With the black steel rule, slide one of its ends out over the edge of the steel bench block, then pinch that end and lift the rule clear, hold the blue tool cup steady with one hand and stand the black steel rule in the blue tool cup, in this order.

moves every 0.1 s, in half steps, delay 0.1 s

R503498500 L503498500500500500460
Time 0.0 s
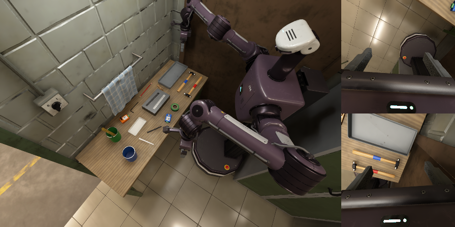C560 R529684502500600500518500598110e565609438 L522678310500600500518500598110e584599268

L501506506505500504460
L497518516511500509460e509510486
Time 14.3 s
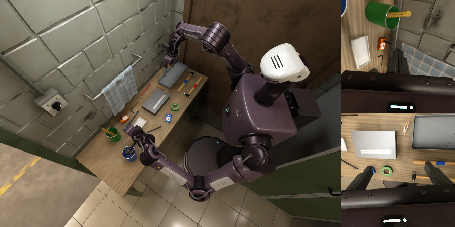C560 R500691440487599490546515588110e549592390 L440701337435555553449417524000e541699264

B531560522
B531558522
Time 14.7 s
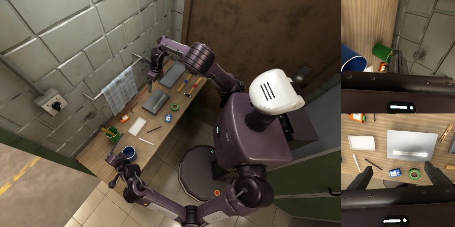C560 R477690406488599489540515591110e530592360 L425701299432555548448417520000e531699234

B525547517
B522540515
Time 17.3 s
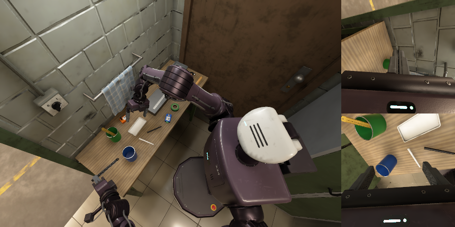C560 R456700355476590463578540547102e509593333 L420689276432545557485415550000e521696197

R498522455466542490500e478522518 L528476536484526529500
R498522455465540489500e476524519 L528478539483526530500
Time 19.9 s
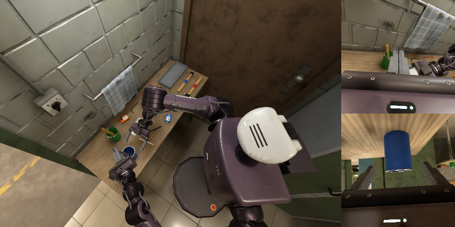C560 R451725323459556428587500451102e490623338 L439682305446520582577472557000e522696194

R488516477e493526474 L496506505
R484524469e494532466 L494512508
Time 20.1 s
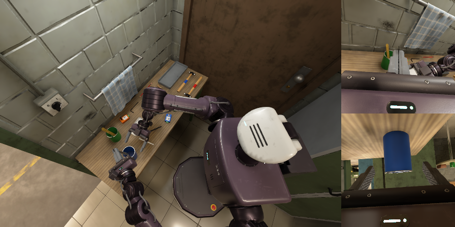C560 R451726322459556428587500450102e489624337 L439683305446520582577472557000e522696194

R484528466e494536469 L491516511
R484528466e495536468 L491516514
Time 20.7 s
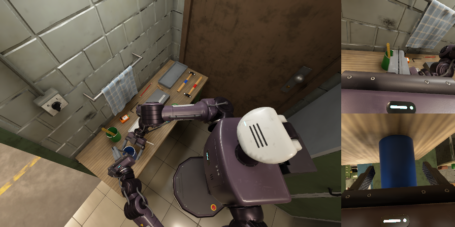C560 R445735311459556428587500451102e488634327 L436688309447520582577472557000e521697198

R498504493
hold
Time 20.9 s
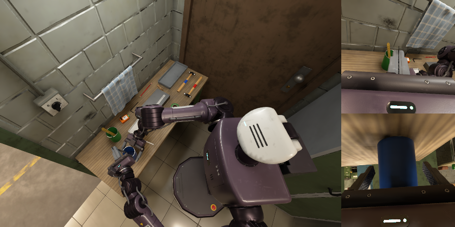C560 R444737310459556428587500451102e488635325 L435689309446520582577472557000e521697198

hold
R503498500500500500466
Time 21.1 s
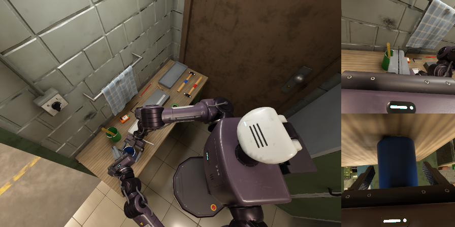C560 R444737309459556428587500451102e488635325 L435689309446520582577472557000e521697198

hold
hold
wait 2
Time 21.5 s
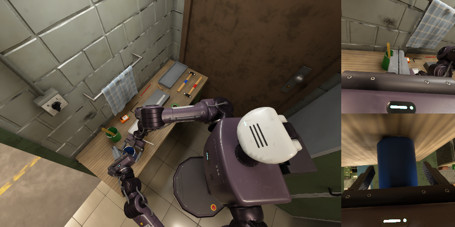C560 R444737309459556428587500451097e488635325 L435689309446520582577472557000e521697198

hold
hold
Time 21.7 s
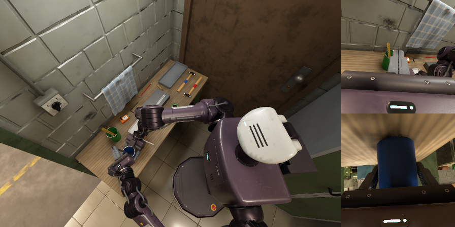C560 R444737309459556428587500451075e488635325 L435689309446520582577472557000e521697198

hold
R503498500499500502496
hold
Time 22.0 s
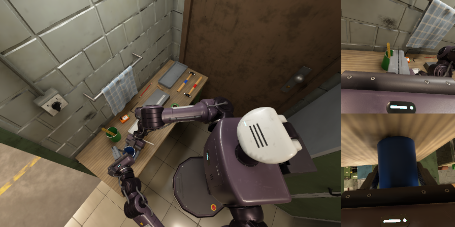C560 R444737309459556428587500451072e488635325 L435689309446520582577472557000e521697198

hold
hold
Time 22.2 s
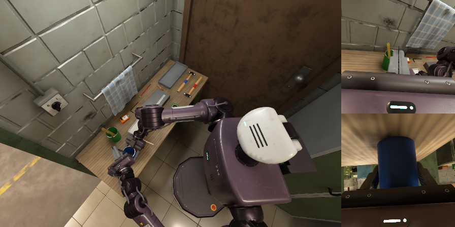C560 R444737309459556428587500451072e488636325 L435689309446520582577472557000e521697198

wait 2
L503508500
L506522502
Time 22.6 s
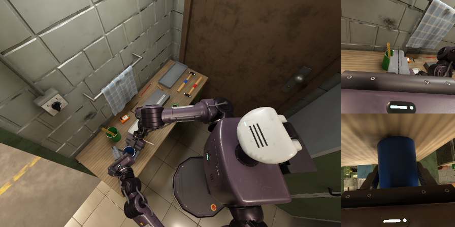C560 R444737309459556428587500451072e488636325 L435689309446520582577472557000e521697198

L509540505
L511552506
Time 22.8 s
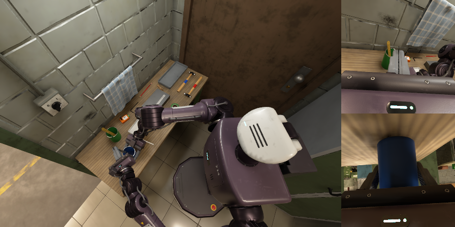C560 R444737309459556428587500451072e488636325 L436692310447520582577472557000e522698198

L511560506
L513564506
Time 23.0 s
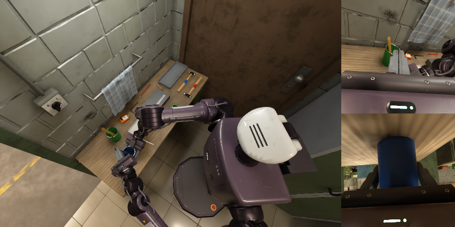C560 R444737309459556428587500451072e488636325 L437699310446520582577472557000e524700199

L513562506e515514504
L512556507e512512505
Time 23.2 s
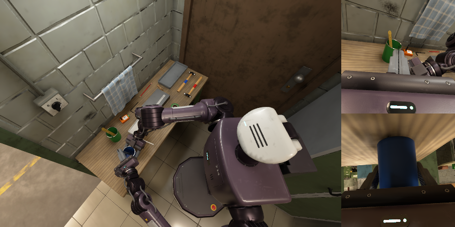C560 R444737309459556428587500451072e488636325 L438706311446520582577472557000e526702199

L507544504e508510506
L507530504
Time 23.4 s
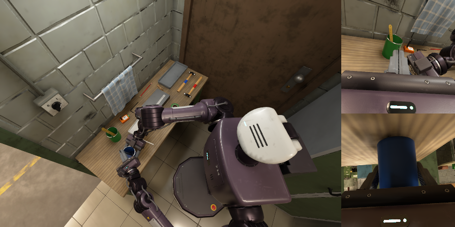C560 R444737309459556428587500451072e488636325 L439711311446520582577472557000e528704199

L506518502
L504510501
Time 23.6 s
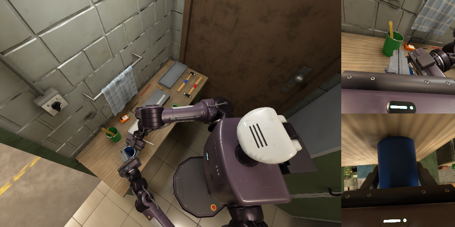C560 R444737309459556428587500451072e488636325 L439714312446520582577472557000e529705200

L503502500
L503500500
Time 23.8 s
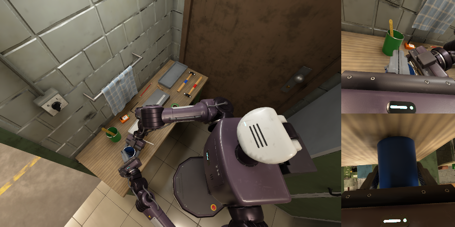C560 R444737309459556428587500451072e488636325 L439716312446520582577472557000e529705200

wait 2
L503500500500500500540
L503500500500500500540
L503500500500500500540
L502500501500500500540
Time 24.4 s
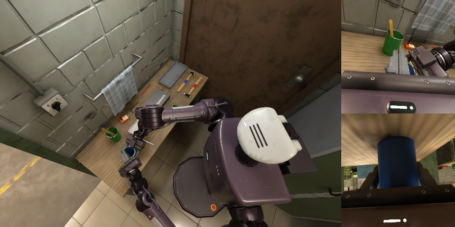C560 R444737309459556428587500451072e488636325 L439716312446520582577472557000e529705200

L502500501499500502540
L503496500499500502540
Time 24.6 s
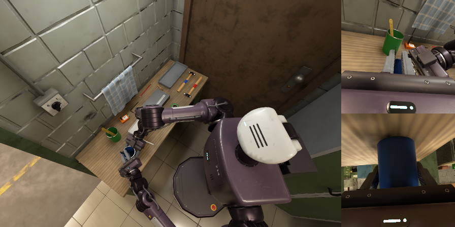C560 R444737309459556428587500451072e488636325 L439716312446520582577472557014e529705200

L501496498500500500540
L501496498500500500528
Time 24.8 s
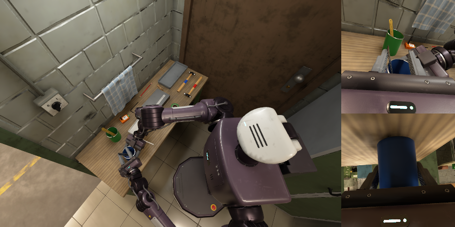C560 R444737309459556428587500451072e488636325 L440716312446520582577473557050e529705200

hold
hold
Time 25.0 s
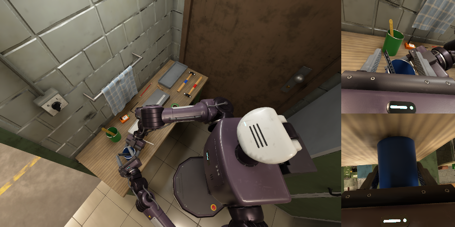C560 R444737309459556428587500451072e488636325 L439716312446520582577473557070e529705200

L505496497
L508494491
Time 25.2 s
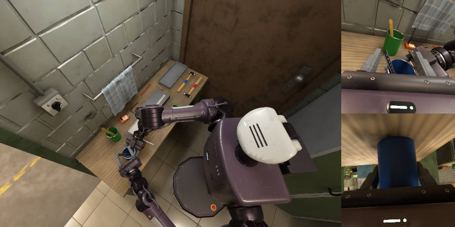C560 R444737309459556428587500451072e488636325 L439716312446520582577473557070e529705200

R502498501500500500530 L512486482
L520478472
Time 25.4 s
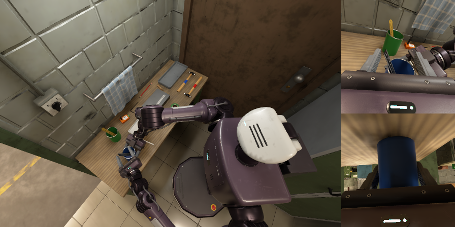C560 R444737309459556428587500451072e488636325 L440715311446520582577473557070e530705199

L526470462
R503498500 L530460457
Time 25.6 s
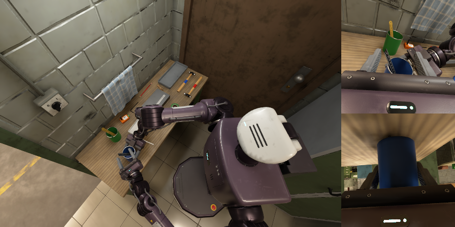C560 R444737310459556428587500451075e488636325 L443712307446520582577473557070e531704196

L533450454
L535442451
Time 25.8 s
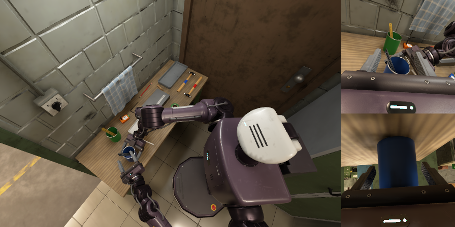C560 R444737310459556428587500451102e488636326 L446707302446520582577473558070e534703191

R505494504 L534436450
R508488512 L534434450
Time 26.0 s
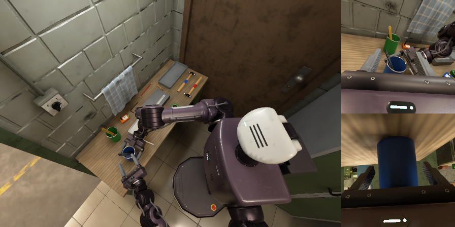C560 R444737310459556428587500451102e488636326 L449703298446520582577473558070e537701186

R514478524e500484516 L529444459e514468457
R520466535e501470530 L522460474e509474471
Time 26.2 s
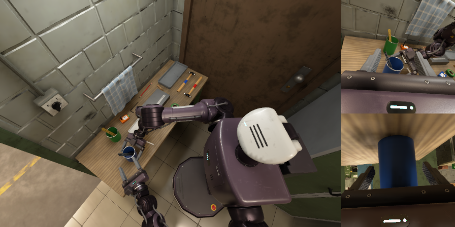C560 R445735311459556428587500451102e488635326 L453694291446520582577473558070e539697180

R525456542e502464535 L513476487
R527448546e507452539
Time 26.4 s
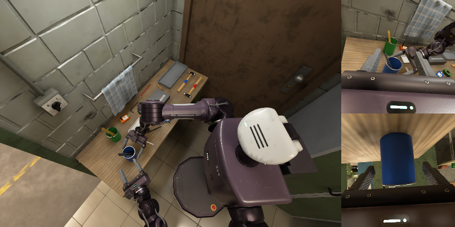C560 R447731315459556428587500450102e488632329 L455691289446521582577473558070e540694177

R529436547e513440547
R529426547500498500500e522428549
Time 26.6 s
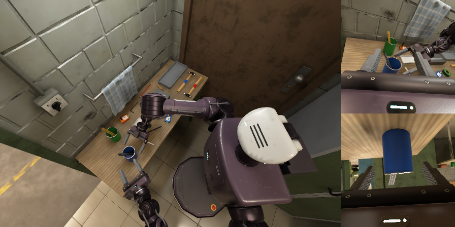C560 R450725320459556428587500450102e489626333 L455690289446521582577473557070e541693176

R527420546e532422549 L503498500
R527416543e545414558
